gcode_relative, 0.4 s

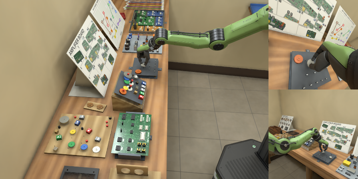R 611 -507 58, 0 0 -100, 57 -82 0, 5, tips 15 33 124, 16 60 125, 7 44 64, -10 42 57. Base. Camera 959 680 894, -18 -74 -64, -97 26 -2

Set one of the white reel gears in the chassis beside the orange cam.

G91 G1 X0.2 Y-0.1 Z-3.6 A0.0 B0.0 C0.0 S0.0
